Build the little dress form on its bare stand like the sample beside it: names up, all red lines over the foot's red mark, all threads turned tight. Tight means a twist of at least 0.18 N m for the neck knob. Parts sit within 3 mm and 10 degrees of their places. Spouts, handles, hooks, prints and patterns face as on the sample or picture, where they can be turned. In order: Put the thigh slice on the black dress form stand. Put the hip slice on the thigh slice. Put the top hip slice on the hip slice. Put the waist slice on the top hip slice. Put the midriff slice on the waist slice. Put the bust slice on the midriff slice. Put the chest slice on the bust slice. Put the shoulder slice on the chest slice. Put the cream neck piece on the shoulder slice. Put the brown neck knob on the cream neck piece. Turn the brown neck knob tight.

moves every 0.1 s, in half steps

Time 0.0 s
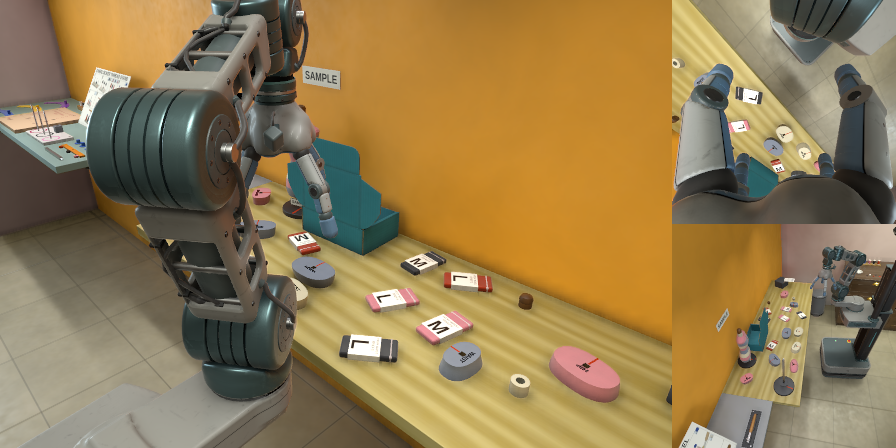C526 R481576414500600500423500564160t500407658i593500658m500593658r407500658e469532347

hold
R500494500
R500480500e500482500
R500466500e500464500
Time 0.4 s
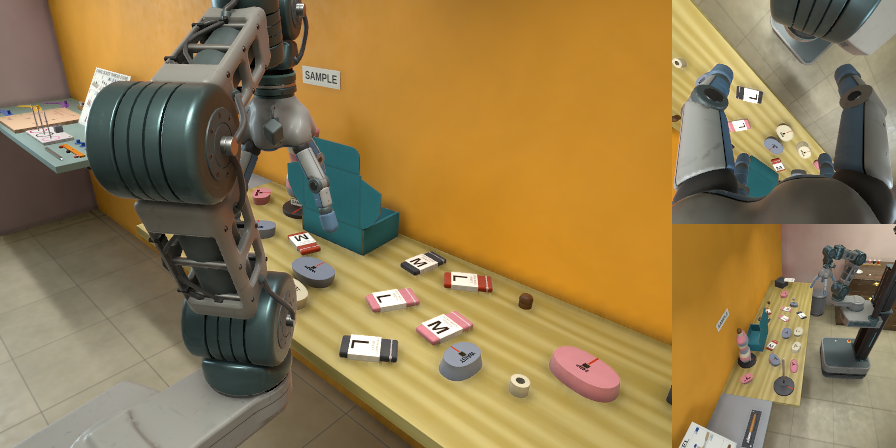C526 R482574415500600500423500564160t500407658i593500658m500593658r407500658e469531347

R500460500e500456500
R500466500e499460498
R500478500e499474498
Re500492500
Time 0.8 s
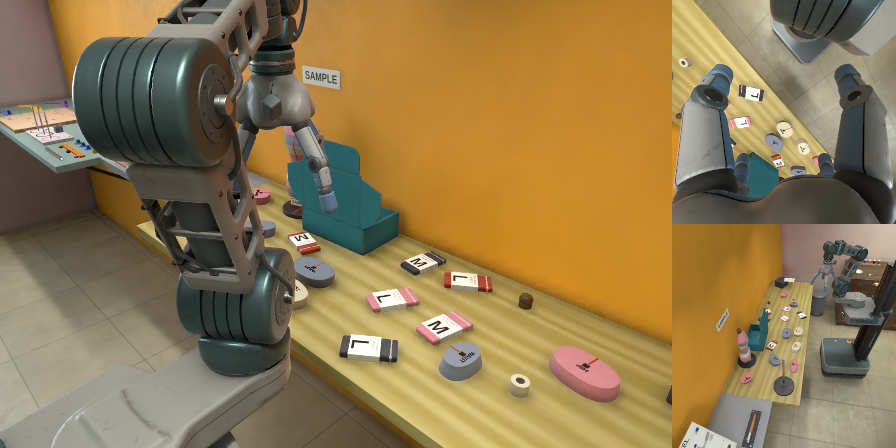C526 R481567414500600500423500564160t500407658i593500658m500593658r407500658e468522347

hold
hold
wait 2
B500500499
B502500494
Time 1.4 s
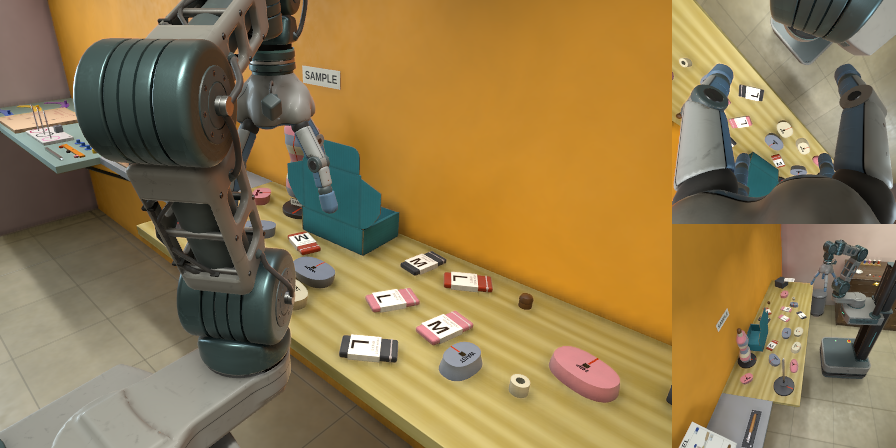C526 R482567415500600500423500564160t500407658i593500658m500593658r407500658e469523347

B504500488
B506500481
B507500475
B509500469
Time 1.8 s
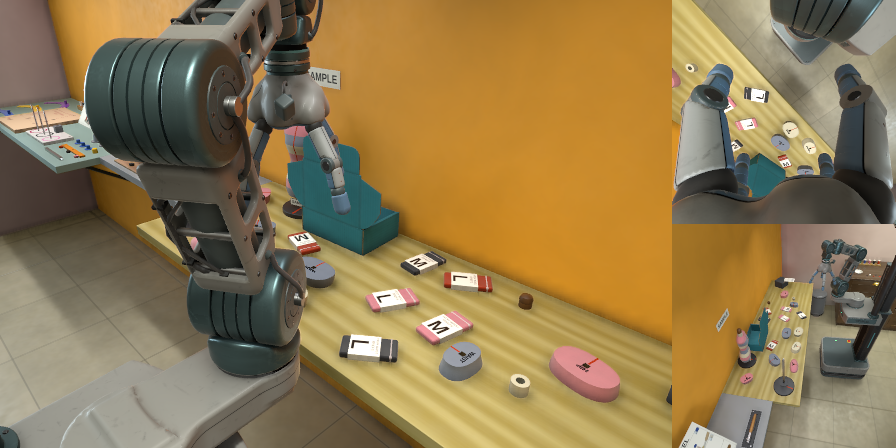C526 R488567414500600500426500568160t500407658i593500658m500593658r407500658e471523347

R502500499 B511500464
B513500459
B514499454
B516499448
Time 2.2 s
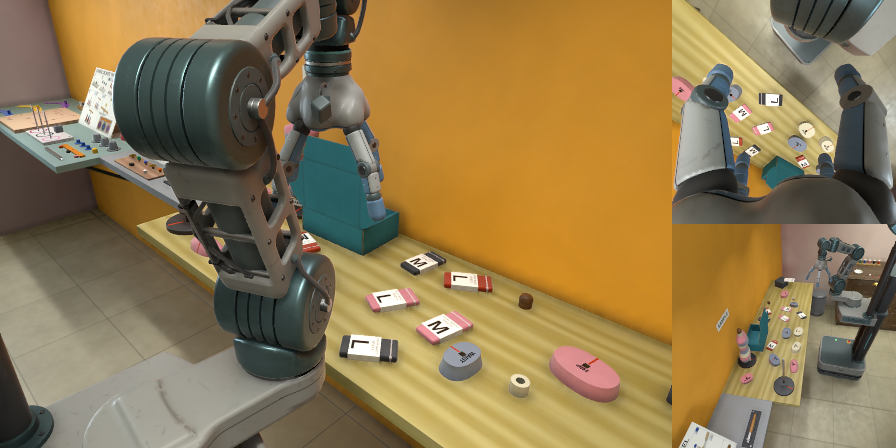C526 R502567411500600500436500576160t500407658i593500658m500593658r407500658e477523346

B518499444
B519499441
B520499436
B521499432
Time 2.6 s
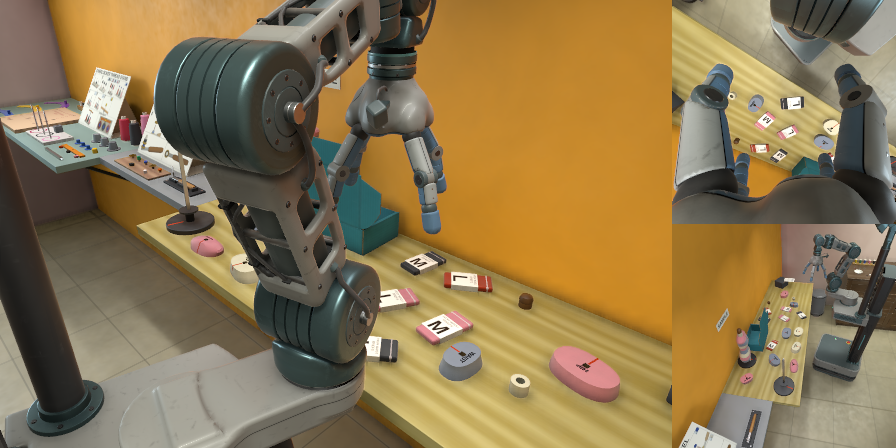C526 R522567403500600500451500587160t500407658i593500658m500593658r407500658e485523344

R502500499 B522498429
B523498426
B524498424
B524498422
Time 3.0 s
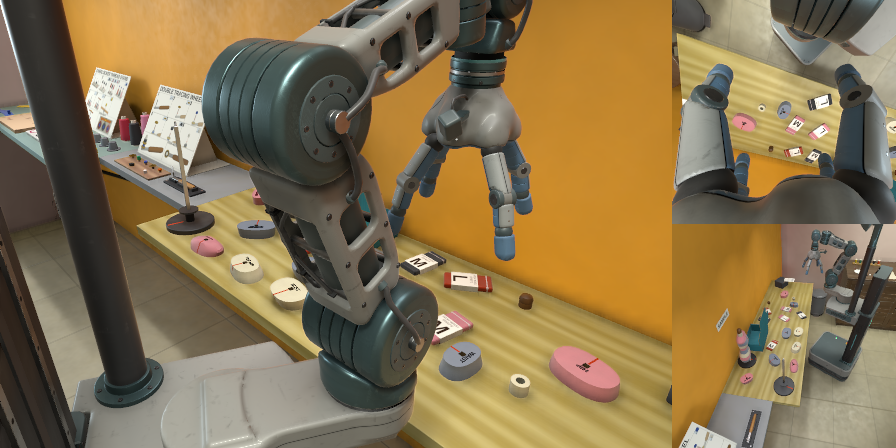C526 R544567388500600500472500596160t500407658i593500658m500593658r407500658e495523340

B525498420
B525498419
B526498419
B526498418
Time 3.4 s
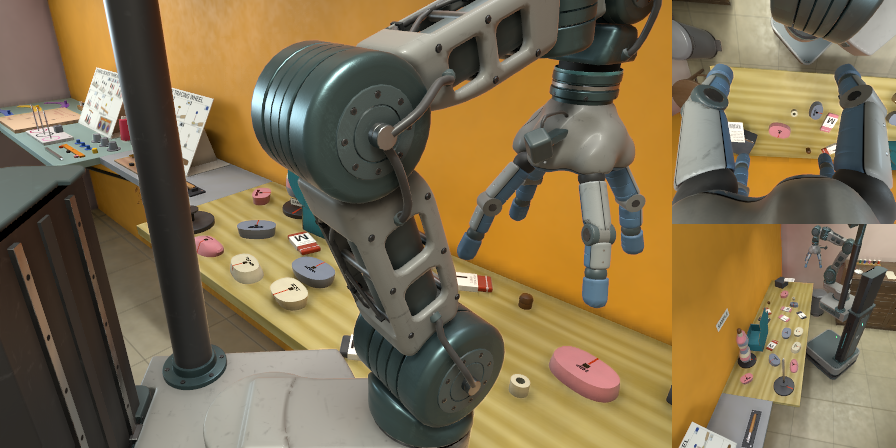C526 R564567367500600500498500600160t500407658i593500658m500593658r407500658e504523333

B525498419
B525498419
B525497420
B525498422
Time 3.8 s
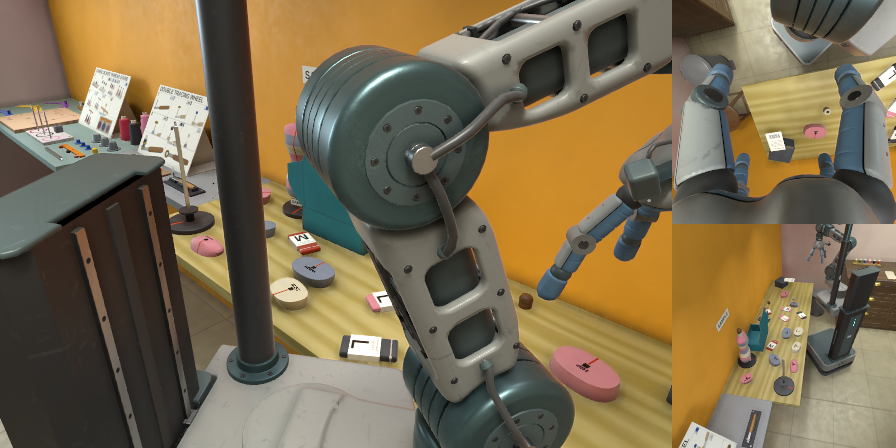C526 R578567341500600500523500597160t500407658i593500658m500593658r407500658e511523323

B524498426
B523498427
B522498428
B521498433
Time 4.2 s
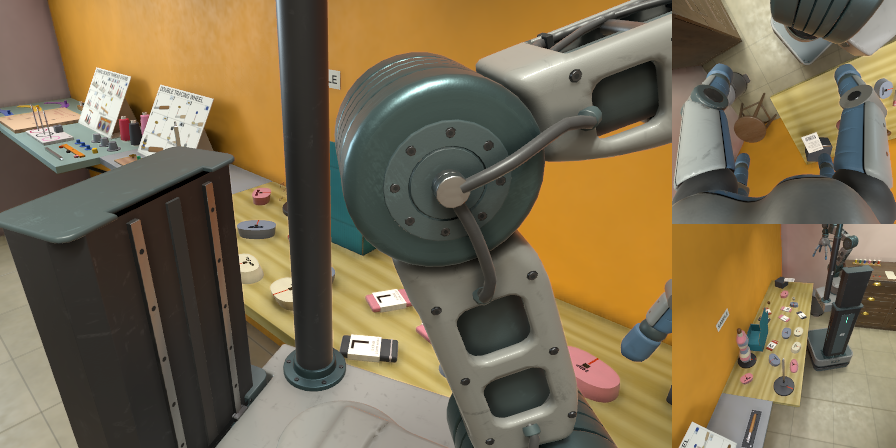C526 R584567315500600500545500589160t500407658i593500658m500593658r407500658e515523313

B520498437
B519498440
B518498444
B516498449
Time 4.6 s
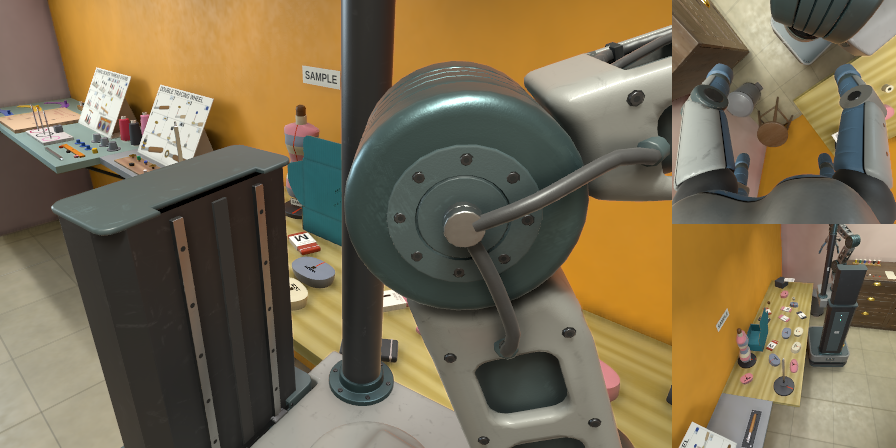C526 R585567295500600500560500580160t500407658i593500658m500593658r407500658e517523304

B514498454
B513498459
B511498464
B509499470
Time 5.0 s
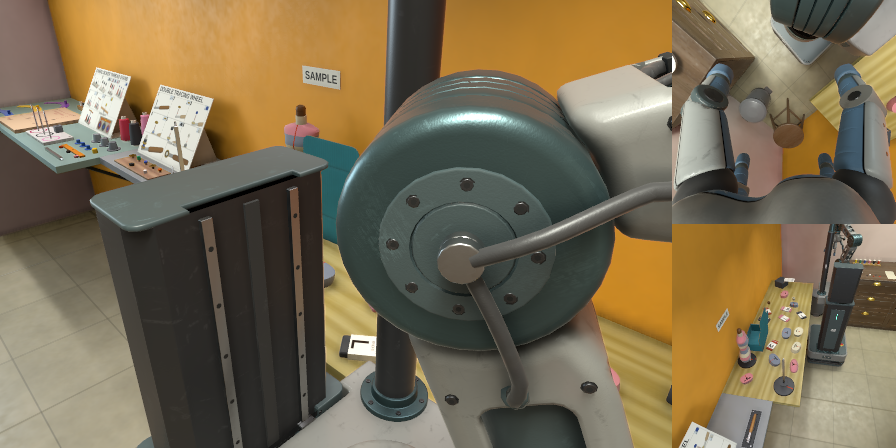C526 R583567278500600500571500570160t500407658i593500658m500593658r407500658e517523298

R500500503 B507499475
B506499480
B504499486
B502499492
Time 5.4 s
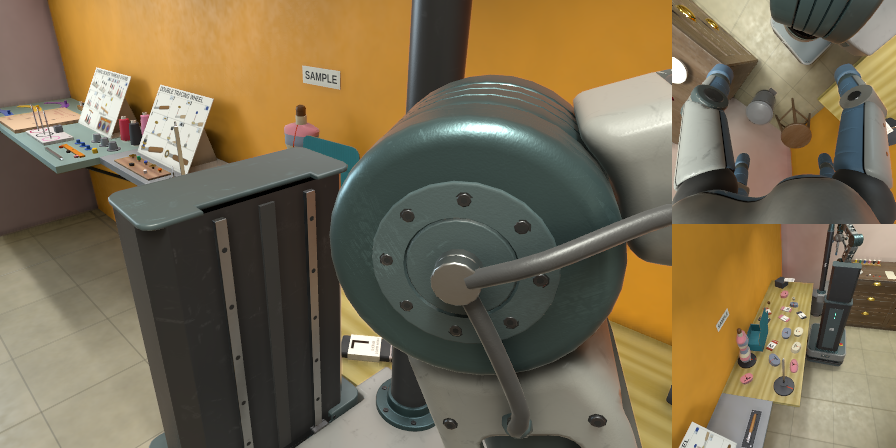C526 R582567271500600500576500566160t500407658i593500658m500593658r407500658e517523295

B499499496
B495499498
B490499499
R500498503 B484499498
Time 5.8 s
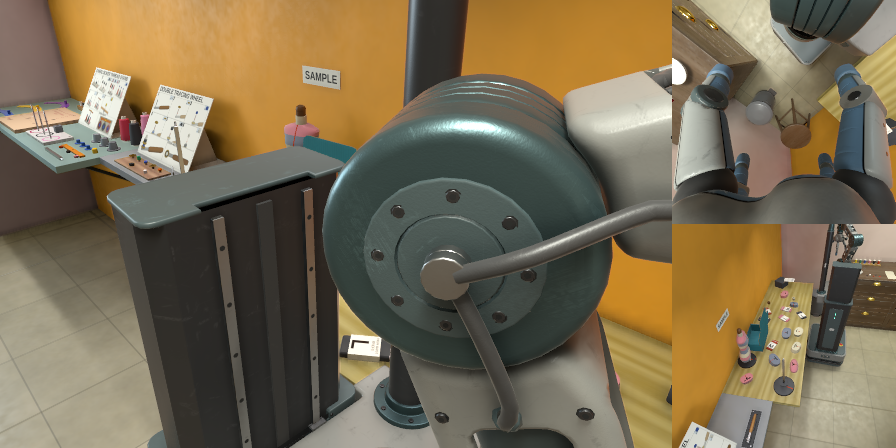C526 R581567273500600500575500566160t500407658i593500658m500593658r407500658e516523297

B479499496
B473499494
B468499493
R498500501 B464500492
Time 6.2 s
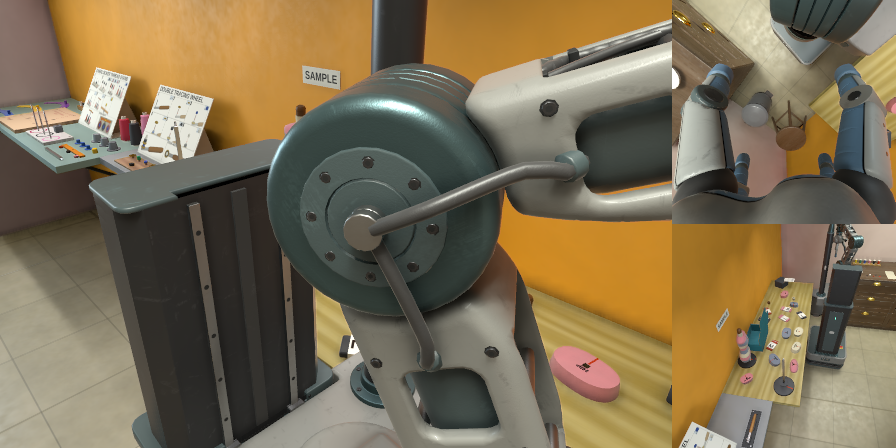C526 R574567283500600500574500567160t500407658i593500658m500593658r407500658e508523306

B459500492
B454500493
B450501494
B446501495
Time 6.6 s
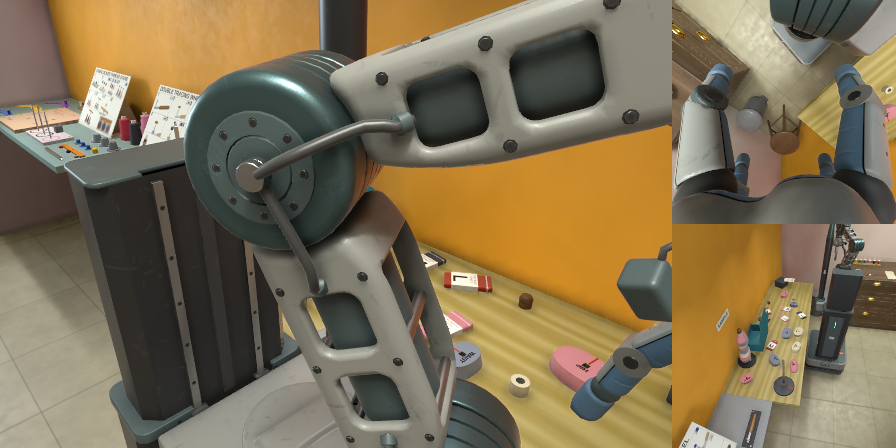C526 R560567298500600500574500567160t500407658i593500658m500593658r407500658e495523321

B443501497
B440501498
B437502499
B434502500
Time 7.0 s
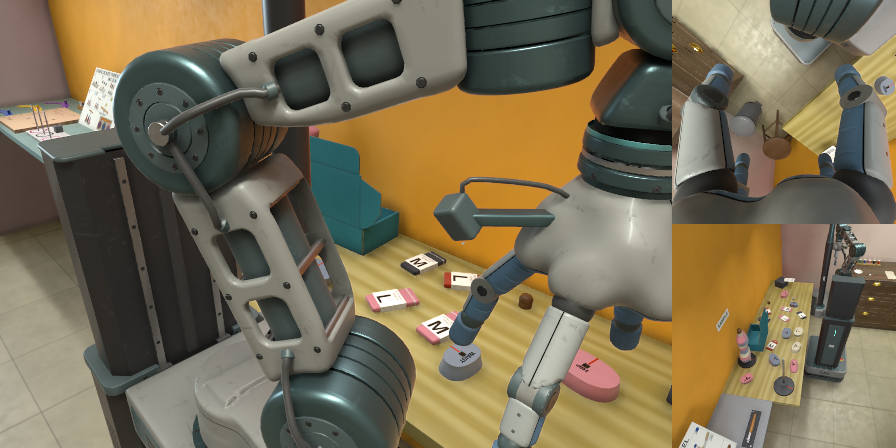C526 R542567318500600500574500567160t500407658i593500658m500593658r407500658e477523341

B432502503
B431501505
B430501506
B429501506
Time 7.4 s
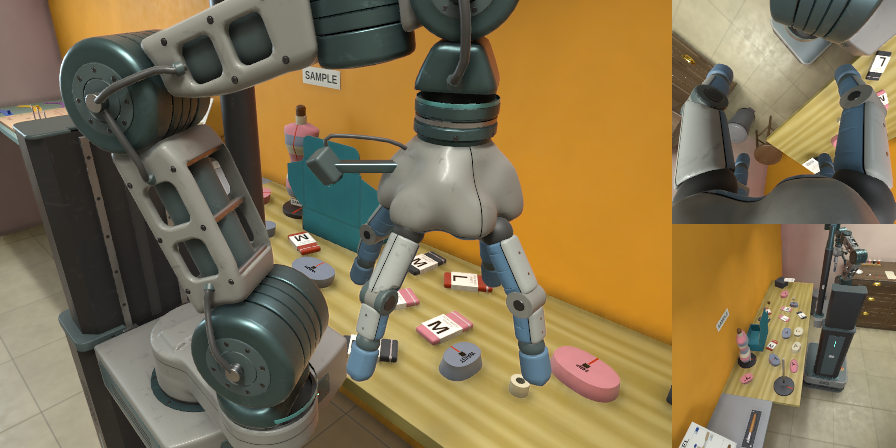C526 R522567342500600500573500568160t500407658i593500658m500593658r407500658e456523364

B428501506
B428501507
B429501507
B430500508
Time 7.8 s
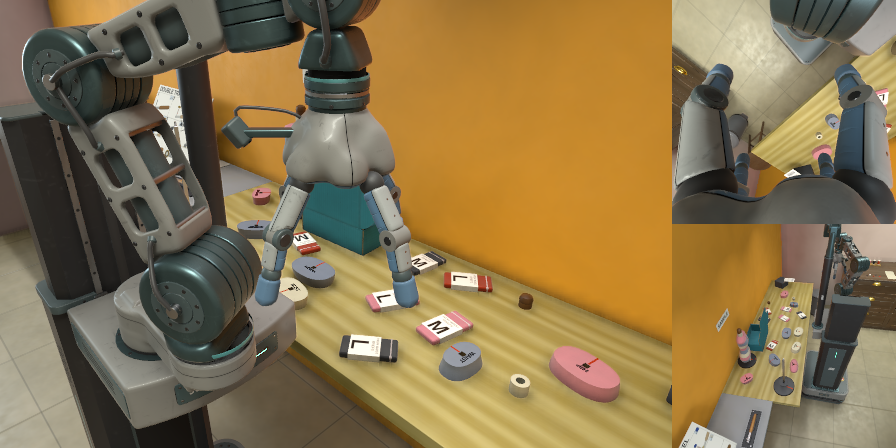C526 R503567364500600500573500569160t500407658i593500658m500593658r407500658e434523388

B432500508
B434500506
B436501504
B438500505
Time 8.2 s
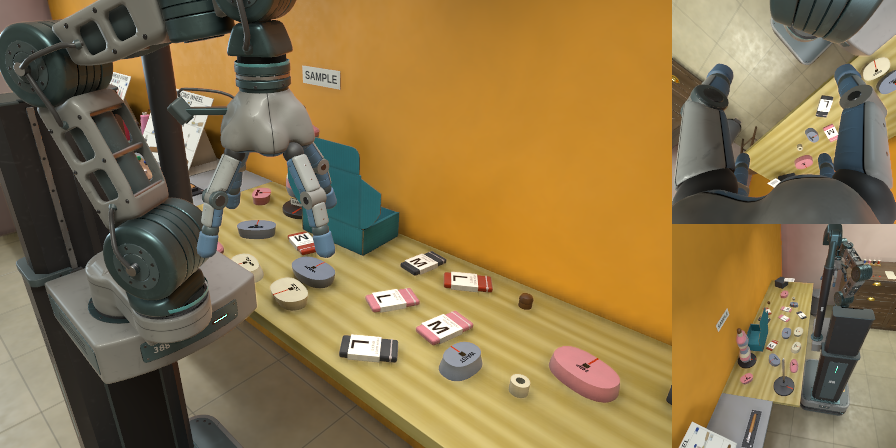C526 R480567390500600500571500570160t500407658i593500658m500593658r407500658e414523410

B441500506
B445500505
B449500503
B453500504
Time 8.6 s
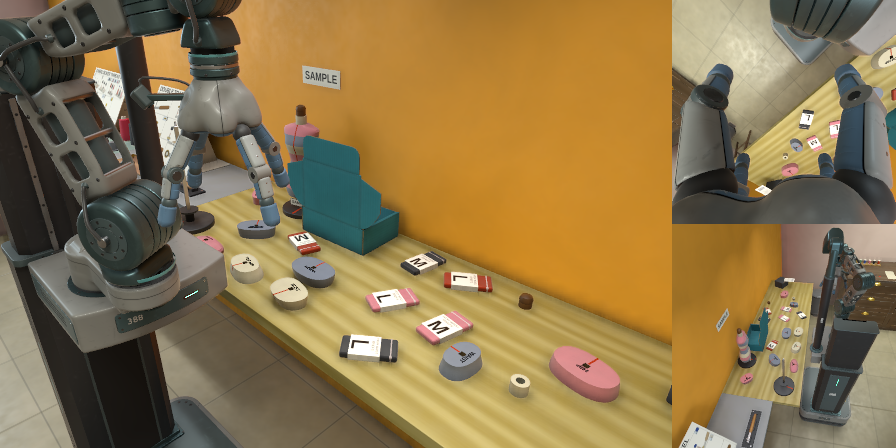C526 R463567409500600500570500571160t500407658i593500658m500593658r407500658e397523428

B457500503
B461500503
B466500503
B471500502
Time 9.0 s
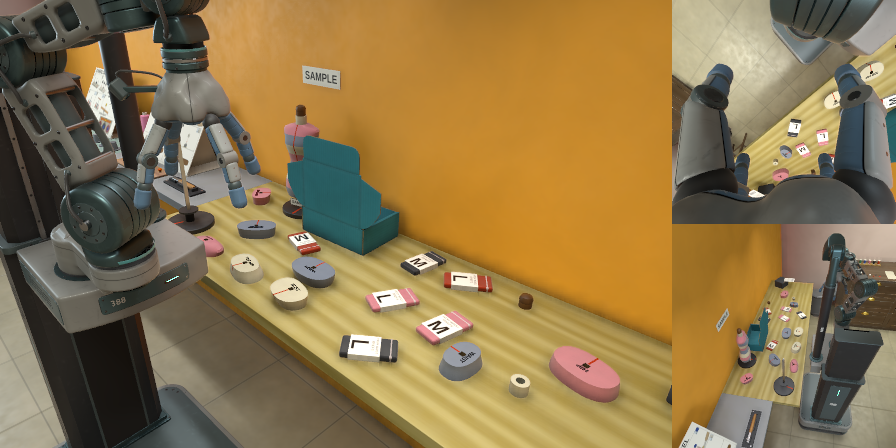C526 R451567422500600500570500572160t500407658i593500658m500593658r407500658e384523440

B477500502
B482500501
B487500501
B493500500
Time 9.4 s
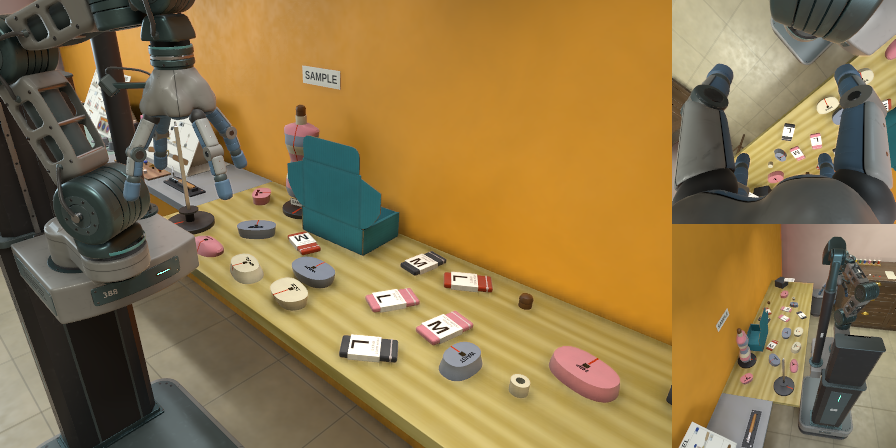C526 R445567428500600500569500572160t500407658i593500658m500593658r407500658e378523446

hold
hold
hold
hold
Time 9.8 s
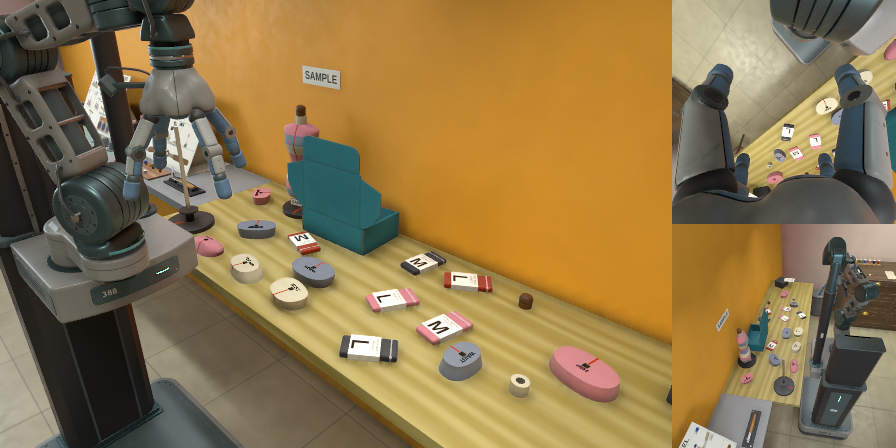C526 R445567429500600500569500572160t500407658i593500658m500593658r407500658e378523447

R506508508500492500500t500509500i491500500m500491500r509500500 B500500500
R514520517500484500500t500512500i488500500m500488500r512500500
R523532528500472500500t500511500i489500500m500489500r511500500
R530544538500462500500t500510499i490500499m500490499r510500499
